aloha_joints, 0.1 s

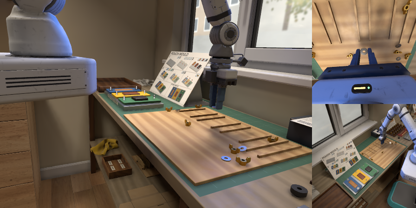R joints 28 48 106 0 26 -13, 518 -244 102, 0 0 -100, -26 -96 0, 23. Torso joints 610. Base. Camera -95 -633 270, 64 73 -24, 76 -65 5
[0.489, 0.833, 1.854, -0.002, 0.454, -0.221, 0.21, 0.610, 0.000, 0.000, 0.000]

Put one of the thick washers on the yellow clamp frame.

[0.394, 0.799, 1.947, 0.008, 0.397, -0.136, 0.00, 0.610, 0.000, 0.000, -0.001]
